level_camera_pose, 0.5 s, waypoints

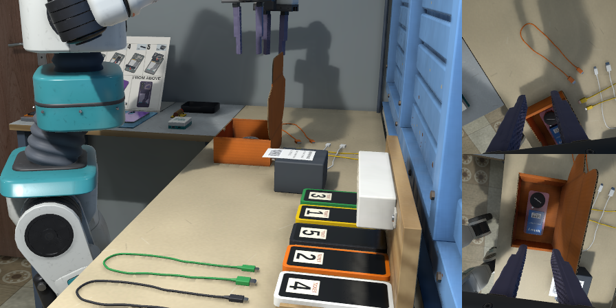R 47 148 1474, 3 100 0, 98 -3 -21, 40. L 132 178 1721, -1 100 0, 85 1 -53, 40. Base. Camera 441, 0 28 96, 100 0 0
R512537618503600500598497479040 L533544680499600500585501447040 B500500500

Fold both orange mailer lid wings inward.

R521533596501600500598499479040 L540552665500600499597500475040
